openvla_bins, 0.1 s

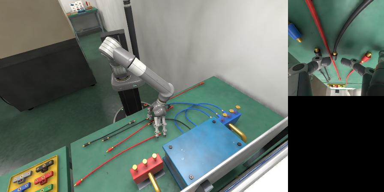R 55 188 931, -30 80 52, 41 60 -68, 26, tips 0 -26 158, 30 124 157, 0 24 160, -30 125 157. Base. Camera 811, -12 -71 -70

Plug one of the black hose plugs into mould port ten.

129 132 127 128 128 128 43 128 128 128 128 128 128 128 128 128 128 128 128 128 128 128
